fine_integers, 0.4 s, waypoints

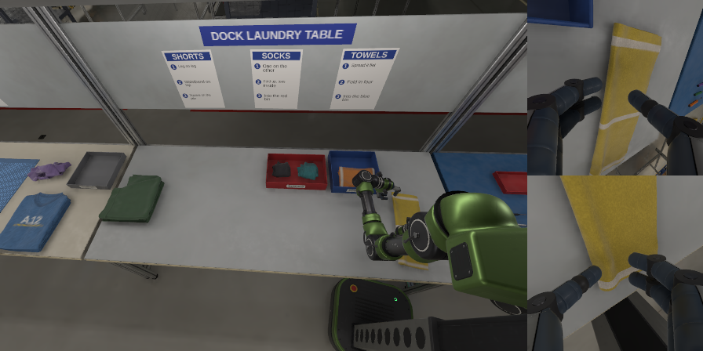R 276 58 90, -4 -41 -91, -9 -91 41, 28, tips 0 -23 145, 12 22 147, -12 22 147. L 527 134 108, 10 -56 -82, 14 -81 57, 28, tips 0 23 145, 12 -22 146, -12 -22 146. Base. Camera -221 579 1248, 53 18 -83, 25 -97 -5
27595,5759,9048,27150,-1385,-295,2835,0,-2334,14530,1151,2238,14669,-1152,2183,14653,52682,13420,10782,25249,2148,782,2759,0,2279,14536,1152,-2194,14637,-1151,-2186,14639,0,0,0

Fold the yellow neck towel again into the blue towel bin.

35567,2005,10207,29113,-7653,-462,2833,0,-2308,14523,1152,2216,14661,-1151,2172,14658,45372,22446,13634,27334,4580,967,2778,0,2297,14585,1152,-2151,14625,-1151,-2153,14630,-2,2,2
